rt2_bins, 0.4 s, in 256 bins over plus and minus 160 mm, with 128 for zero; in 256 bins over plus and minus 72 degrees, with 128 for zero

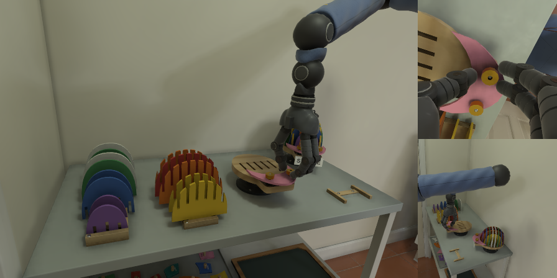R 518 -227 918, 1 3 -100, -97 24 0, 28, tips 0 -26 177, 15 25 178, -15 24 177. Camera 266 432 1216, 62 -72 -32, -75 -66 5

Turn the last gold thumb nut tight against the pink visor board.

0 127 129 129 126 128 128 208 128 128 128 128 128 128 128 128 129
